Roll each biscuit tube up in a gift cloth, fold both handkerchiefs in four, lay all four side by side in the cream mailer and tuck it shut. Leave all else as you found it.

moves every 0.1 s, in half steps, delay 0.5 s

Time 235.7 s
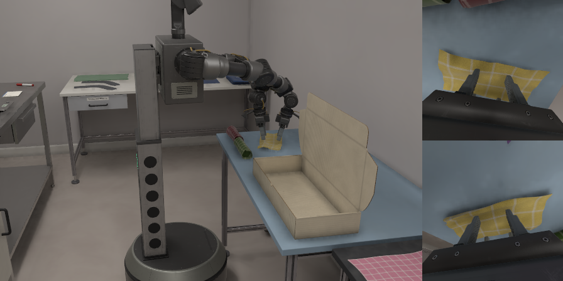C520 R586685783476597505482500402057e554589742 L567685787519598496519500598056e536598844

R498508501500500500497 L500508500
R498508501 L500508500
hold
R499502498e503498497
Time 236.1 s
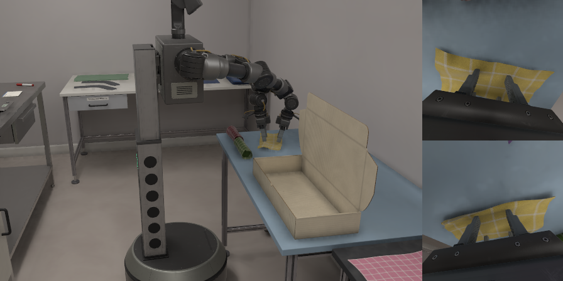C520 R586687783475597505482500402057e553592742 L568687786520598496519500598056e536599843

Re505496496 L500504500
R500502500
R500502500500500500497 L500504500500500500496
hold
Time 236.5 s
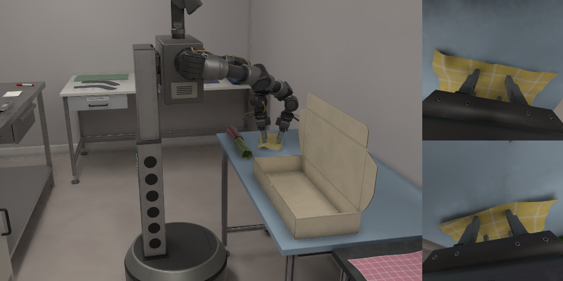C520 R585689783475597505482500402054e551595743 L568689786520598496519500598056e536601842

R500502500501500502500
hold
hold
hold
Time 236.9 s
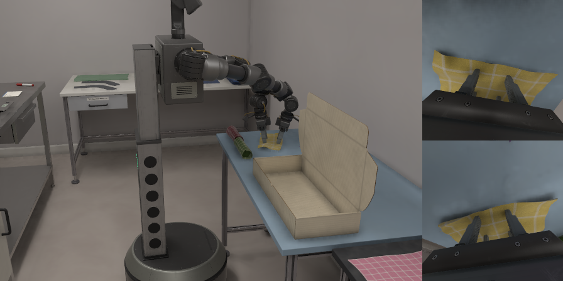C520 R585689783475597505481500402054e552594743 L568689786520598496519500598056e536601842

hold
hold
hold
hold
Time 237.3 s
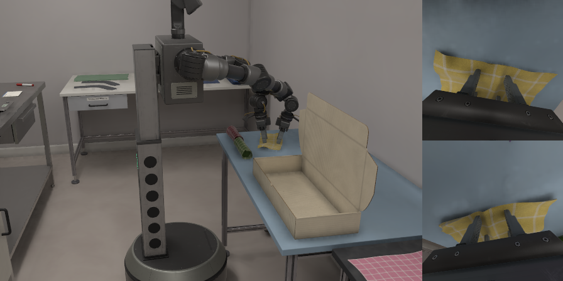C520 R585689783475597505481500402051e552595743 L568689786520598496519500598052e536601842

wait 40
R500502500500500500497 L500504500500500500495e502494499
Le504490498
Re493510505
hold
hold
hold
R500502500500500500496 L501504502500500500497
L501504502500500500497
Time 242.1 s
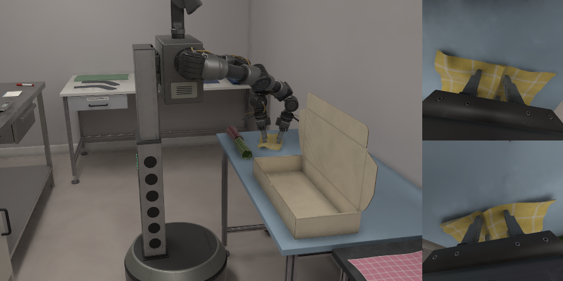C520 R585689783475597505482500402048e551595744 L568689786520598496519500598047e536599842

R502502499e504496494 L498504501500500500497
Re507494495 L498504501500500500490
hold
L500504500500498500509
